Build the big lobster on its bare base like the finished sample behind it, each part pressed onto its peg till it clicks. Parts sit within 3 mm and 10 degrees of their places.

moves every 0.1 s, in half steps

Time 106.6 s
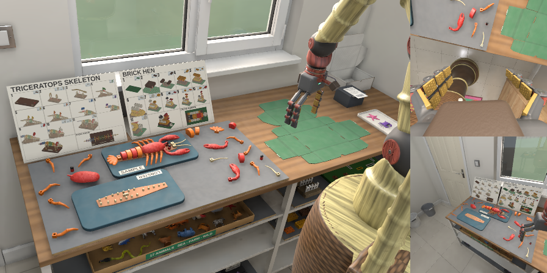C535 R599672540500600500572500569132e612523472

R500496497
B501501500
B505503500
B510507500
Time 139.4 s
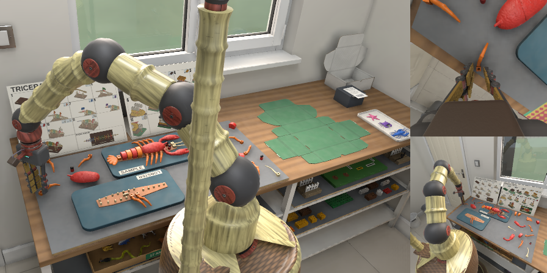C535 R375740504500600500593500464026e447600470

R504514499
R503506500501502502500
R503500500
hold
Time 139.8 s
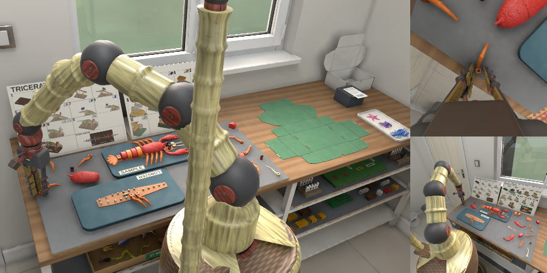C535 R376743504500600500593500463026e447602470

hold
R503496500500500500474
hold
hold
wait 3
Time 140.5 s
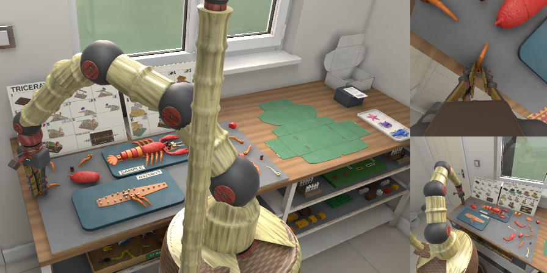C535 R376742504500600500593500463013e447602470

hold
hold
hold
hold
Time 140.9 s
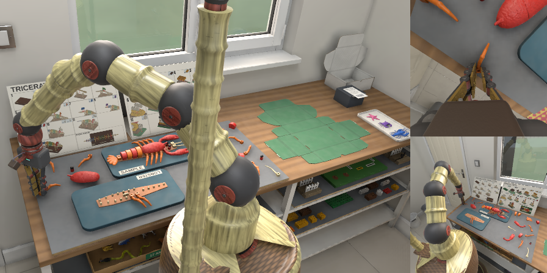C535 R376743504500600500593500463012e447602470

R502476499
R503456500
R510430502500496500500
R525422502499492498500
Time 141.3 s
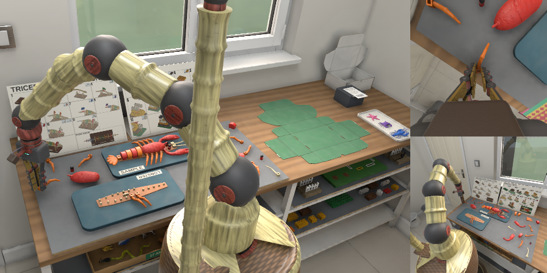C535 R376735504500600500594500465012e450596469

R552430505500482500500
R583452510500470500500
R611476515499462498500
R624490518499458498500
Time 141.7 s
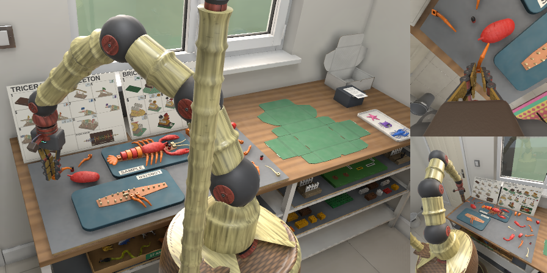C535 R392724505499600500599501484012e462583468

R631498517499456498500
R629496515500456497500
R629496515502458499500
R631498517502458499500
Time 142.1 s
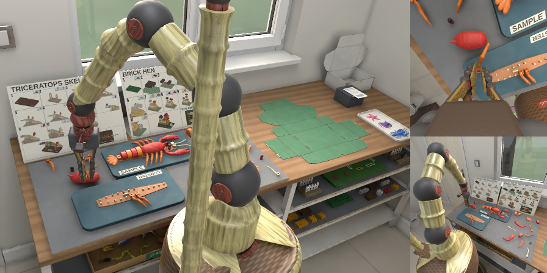C535 R420724508499600500599501517012e477574469

R631498517500460497500
R628498516500464497500
R615498514500468497500
R597498511500474497500
